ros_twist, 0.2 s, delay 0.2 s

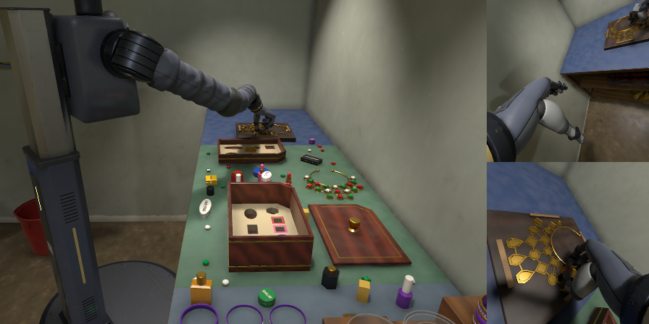R 731 -36 809, 5 0 -100, 100 -2 5, 3, tips 18 33 107, 19 57 108, 6 45 62, -10 43 56, -22 42 51. L 397 414 1063, 0 0 -100, -100 0 0, 96, tips 15 12 123, 21 -106 124, 4 -106 125, -13 -107 122, -28 -104 102. Base. Camera -352 -1050 1290, 64 67 -39, 73 -68 2

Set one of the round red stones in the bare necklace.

right_twist: {linear: {x: 0.002, y: 0.002, z: 0.000}, angular: {x: 0.00, y: 0.00, z: 0.00}}
right_gripper: {position: 0.000}
right_thumb: {thumb_x: 0.000, thumb_y: 0.000, thumb_z: 0.000}
right_index: {index_x: 0.000, index_y: 0.000, index_z: 0.000}
right_middle: {middle_x: 0.000, middle_y: 0.000, middle_z: 0.000}
right_ring: {ring_x: 0.000, ring_y: 0.000, ring_z: 0.000}
right_little: {little_x: 0.000, little_y: 0.000, little_z: 0.000}
left_twist: {linear: {x: 0.000, y: 0.000, z: 0.000}, angular: {x: 0.00, y: 0.00, z: 0.00}}
left_gripper: {position: 0.096}
left_thumb: {thumb_x: 0.000, thumb_y: 0.000, thumb_z: 0.000}
left_index: {index_x: 0.000, index_y: 0.000, index_z: 0.000}
left_middle: {middle_x: 0.000, middle_y: 0.000, middle_z: 0.000}
left_ring: {ring_x: 0.000, ring_y: 0.000, ring_z: 0.000}
left_little: {little_x: 0.000, little_y: 0.000, little_z: 0.000}
cmd_vel: {linear: {x: 0.000, y: 0.000}, angular: {z: 0.00}}
